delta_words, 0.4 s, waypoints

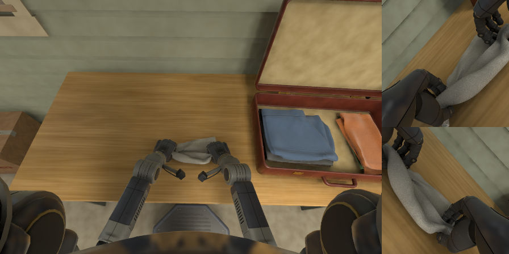R 95 742 279, 0 99 13, -29 -13 95, 18, tips 15 32 124, 21 66 126, 4 65 125, -12 60 122, -28 62 109. L -87 740 287, 0 99 14, -31 13 -94, 15, tips 15 -31 124, 21 -61 125, 4 -61 125, -13 -56 121, -28 -58 109. Base. Head 1 60. Camera 1560, 0 87 50, 100 0 0

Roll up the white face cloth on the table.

R right 3 near 1 tipaway 0 close 2t499500500i500499500m500499499r500500500l500500500 L left 3 near 1 tipaway 0 close 1t499499500i500501499m500500499r500500500l500499500 B500500500 E500499
